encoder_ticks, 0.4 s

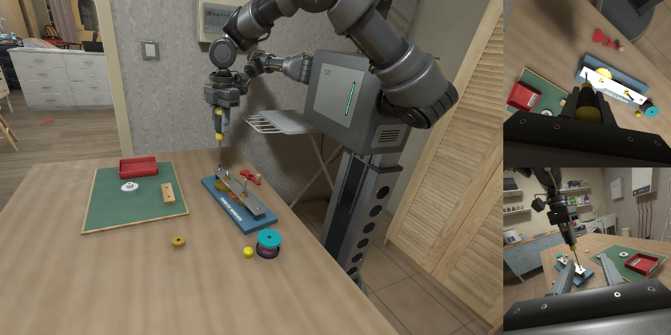R joints 93 77 -123 126 18 17 -108, 477 -236 216, 45 89 -4, 89 -45 0, 46. L joints 130 -9 -127 89 -46 40 38, 510 -20 206, 0 0 -100, -47 88 0, 29. Torso joints 706. Base. Camera 673 699 462, -32 -82 -47, -94 32 8
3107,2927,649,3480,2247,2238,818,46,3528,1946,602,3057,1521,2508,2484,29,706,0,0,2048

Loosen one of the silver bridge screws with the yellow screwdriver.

3106,2927,648,3480,2248,2239,817,46,3528,1945,596,3053,1527,2511,1884,0,707,0,0,2048
